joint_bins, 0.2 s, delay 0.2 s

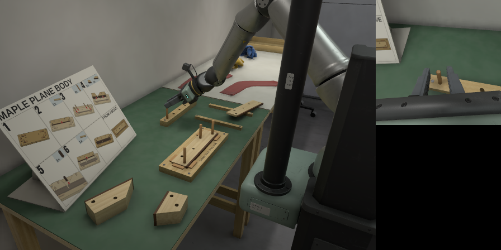R joints -62 46 0 100 107 36 40, 242 643 894, -21 79 -58, 96 26 0, 30. Torso joints 516. Camera -656 66 1365, 77 42 -47, 48 -88 1

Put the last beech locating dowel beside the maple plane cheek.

128 130 128 126 129 128 127 71 128
